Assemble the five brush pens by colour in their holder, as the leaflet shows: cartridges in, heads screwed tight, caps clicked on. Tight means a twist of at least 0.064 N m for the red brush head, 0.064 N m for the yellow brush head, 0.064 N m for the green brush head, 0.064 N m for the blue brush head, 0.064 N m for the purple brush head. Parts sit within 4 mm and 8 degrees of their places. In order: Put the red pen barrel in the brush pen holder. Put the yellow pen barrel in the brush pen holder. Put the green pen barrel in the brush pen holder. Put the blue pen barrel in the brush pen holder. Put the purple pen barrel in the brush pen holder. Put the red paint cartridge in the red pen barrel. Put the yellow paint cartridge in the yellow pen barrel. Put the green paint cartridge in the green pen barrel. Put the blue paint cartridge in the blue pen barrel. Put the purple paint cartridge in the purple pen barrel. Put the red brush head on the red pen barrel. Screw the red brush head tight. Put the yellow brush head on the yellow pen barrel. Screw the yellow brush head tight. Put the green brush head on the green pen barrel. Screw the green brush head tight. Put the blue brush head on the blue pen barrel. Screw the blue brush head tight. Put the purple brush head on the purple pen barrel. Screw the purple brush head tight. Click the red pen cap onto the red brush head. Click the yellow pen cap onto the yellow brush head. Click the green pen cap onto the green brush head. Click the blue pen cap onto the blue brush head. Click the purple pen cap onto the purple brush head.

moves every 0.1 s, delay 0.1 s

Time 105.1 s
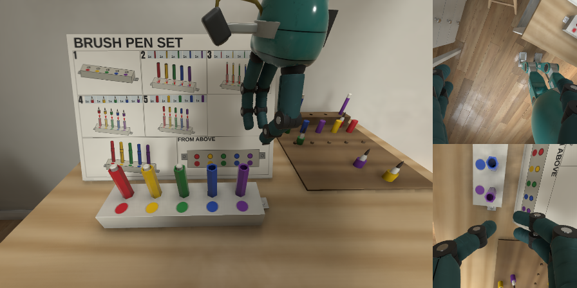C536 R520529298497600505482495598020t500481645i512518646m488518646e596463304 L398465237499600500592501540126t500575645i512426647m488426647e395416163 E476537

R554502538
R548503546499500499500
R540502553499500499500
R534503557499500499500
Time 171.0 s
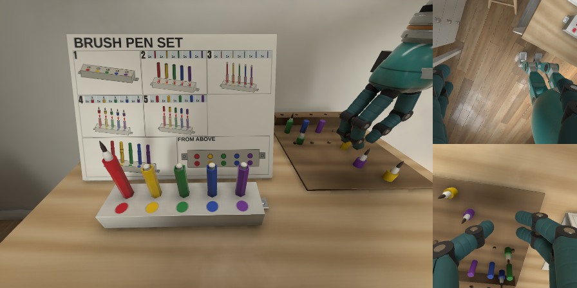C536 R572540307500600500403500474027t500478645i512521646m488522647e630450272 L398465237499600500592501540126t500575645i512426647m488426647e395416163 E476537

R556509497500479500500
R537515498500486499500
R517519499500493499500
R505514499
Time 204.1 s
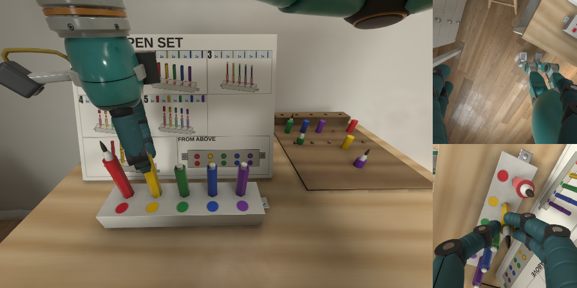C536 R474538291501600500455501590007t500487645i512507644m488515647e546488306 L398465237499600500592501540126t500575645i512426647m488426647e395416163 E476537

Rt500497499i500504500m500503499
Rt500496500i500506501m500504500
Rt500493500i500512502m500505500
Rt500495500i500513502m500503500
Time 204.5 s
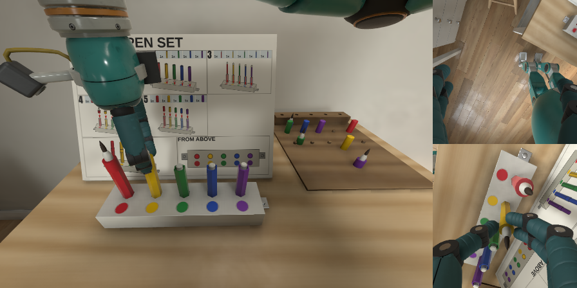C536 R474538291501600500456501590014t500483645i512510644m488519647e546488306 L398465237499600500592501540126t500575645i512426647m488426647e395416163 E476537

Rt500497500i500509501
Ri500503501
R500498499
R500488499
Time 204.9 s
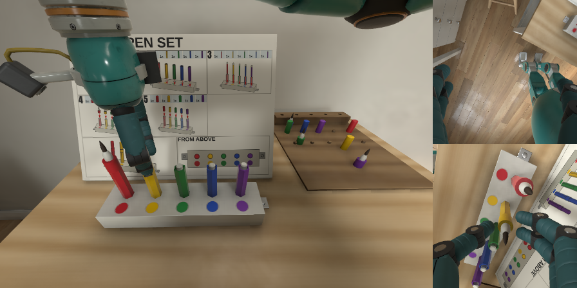C536 R474538291501600500456501590026t500478645i512521646m488521647e546488306 L398465237499600500592501540126t500575645i512426647m488426647e395416163 E476537

R500476500e498480505
R500467500e498469507
R503466500500498500500e501472506
R517476503500487500500
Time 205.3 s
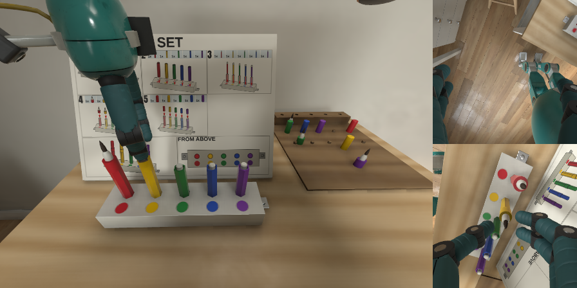C536 R474529291501600500456500590026t500478645i512521647m488521647e546480308 L398465237499600500592501540126t500575645i512426647m488426647e395416163 E476537

R533488507500475500500
R544500510500467500500
R548506511500464500500
R549509510500463499500
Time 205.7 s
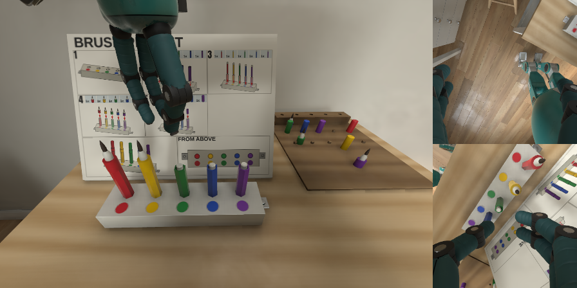C536 R486522293500600501430500571026t500478645i512521647m488521647e558476311 L398465237499600500592501540126t500575645i512426647m488426647e395416163 E476537

R548509510500462499500
R549510511500462499500
R549510511500463500500
R549509511500462500500
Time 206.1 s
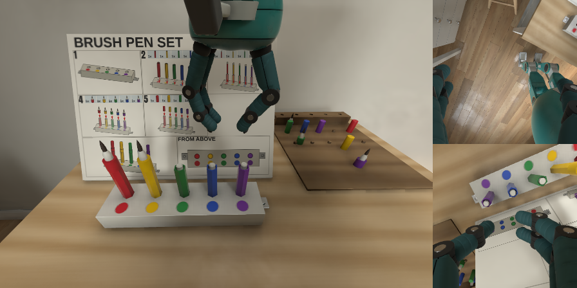C536 R507526298500600501403500523026t500478645i512521647m488521647e581475309 L397465237499600500592501540126t500575645i512426647m488426647e395416163 E476537

R548509511500462499500
R549510512501462499500
R549511514501463500500
R547514525500466500500
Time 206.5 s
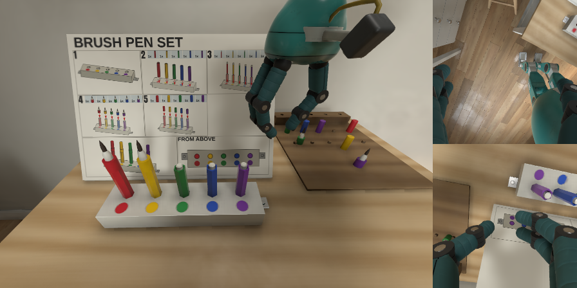C536 R528531302500600501405500468026t500478645i512521647m488521647e603472300 L397465237499600500592501540126t500575645i512426647m488426647e395416163 E476537

R543518538500470499500
R535520549500475499500
R529520554500477499500
R524514548500473500500
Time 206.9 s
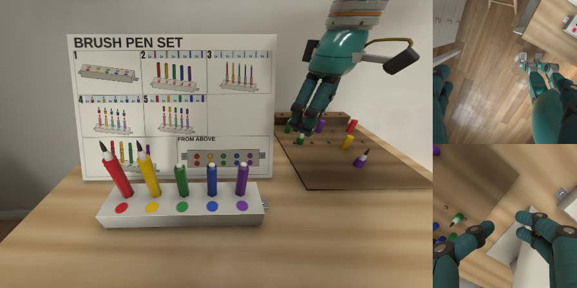C536 R547538317500600500428500430026t500478645i512521647m488521647e616468291 L398465237499600500592501540126t500575645i512426647m488426647e394416163 E476537

R522508538501466500500
R520504530501463500500
R518505524501464499500
R512513516501474499500
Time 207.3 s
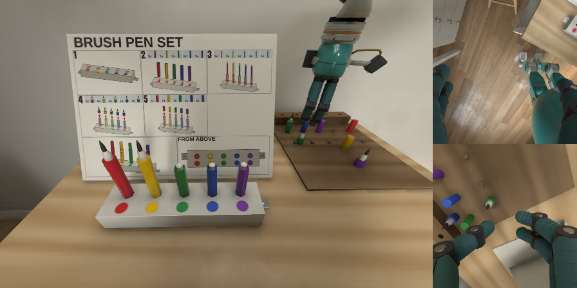C536 R557542334499600500467499406026t500478645i512521647m488521647e616469291 L398465237499600500592501540126t500575645i512426647m488426647e395416163 E476537

R507519509501486499500
R502514503500495500500
R500505501
hold
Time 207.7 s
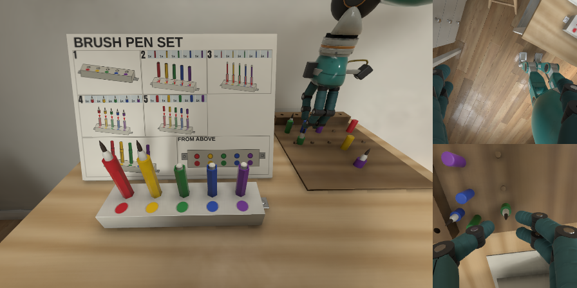C536 R561548339500600500492499400026t500478645i512521647m488521647e615472292 L398465237499600500592501540126t500575645i512426647m488426647e395416163 E476537

hold
R500511500
R501521500
R501525500
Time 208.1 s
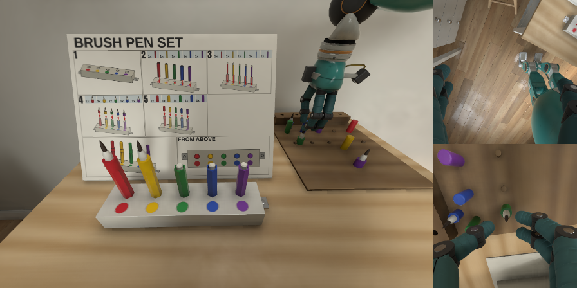C536 R561551339500600500492500400026t500478645i512521647m488521647e615473292 L398465237499600500592501540126t500575645i512426647m488426647e395416163 E476537

R500523500
R500518500
R500512499
R500505500
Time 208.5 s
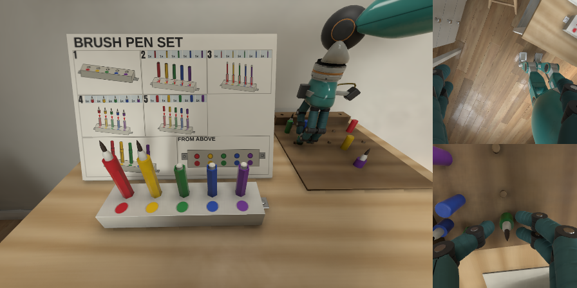C536 R561560339500600500492499400026t500478645i512521647m488521647e614478292 L398465237499600500592501540126t500575645i512426647m488426647e395416163 E476537

hold
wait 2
Rt500504501i500495500m500494500
hold
Rt500505500i500495500m500494500
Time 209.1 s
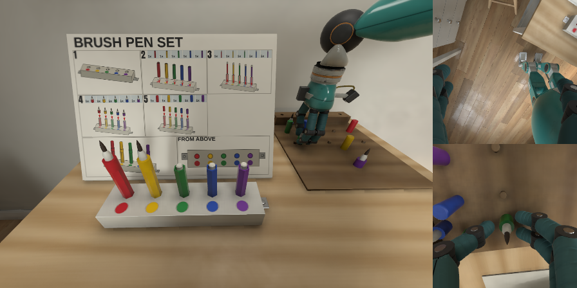C536 R561561339500600500492500400024t500479645i512520647m488520647e614478292 L398465237499600500592501540126t500575645i512426647m488426647e395416163 E476537

Rt500506500i500495500m500494500
Rt500506500i500495500m500494500
Rt500506500i500495500m500494500
Rt500502499i500499500m500498499
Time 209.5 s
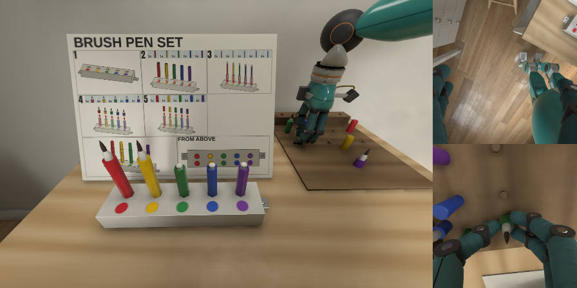C536 R561561339500600500492500400012t500485646i512514647m488514647e614478292 L398465237499600500592501540126t500575645i512426647m488426647e395416163 E476537

Rt500508497i500495498m500494497
Rt500514494i500490496m500489495
Rt500517491i500487494m500486494
R500496500t500516492
